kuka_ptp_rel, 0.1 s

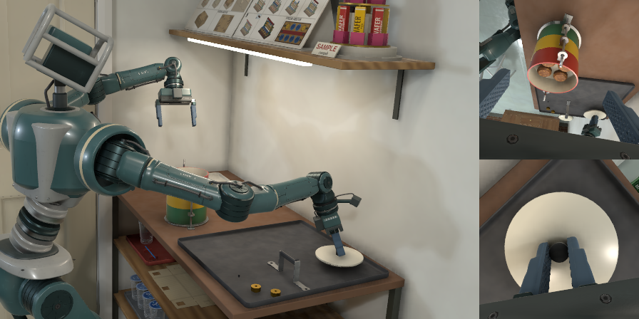R joints 64 54 -57 56 -124 76 45, 580 -560 55, 25 -28 -93, -72 -70 2, 21. L joints 106 23 -90 45 -54 105 95, 562 147 298, -22 -43 -87, 90 -44 -1, 110. Torso joints 367. Base. Camera -782 -1447 725, 70 67 -26, 70 -71 5

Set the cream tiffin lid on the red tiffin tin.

R: PTP_REL {A1 0.48, A2 0.94, A3 0.18, A4 4.87, A5 0.04, A6 2.88, A7 2.61}
R: GRIP(14.8)
